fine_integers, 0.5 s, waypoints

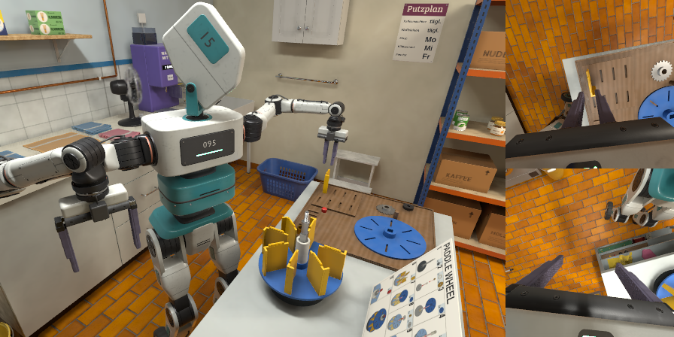R 327 -383 260, 0 0 -100, 0 100 0, 128. L 147 647 178, 1 -1 -100, 92 40 0, 26. Base. Camera 974 -443 768, -72 54 -44, 59 80 3
32745,-38288,26047,-1,31413,21,12800,14662,64698,17848,17131,26224,-64,2631,0,0,0

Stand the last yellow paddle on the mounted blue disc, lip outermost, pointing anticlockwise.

32781,-38296,26035,-1,31415,8,12800,14203,65864,15359,16655,26616,37,2631,13,-1,-4
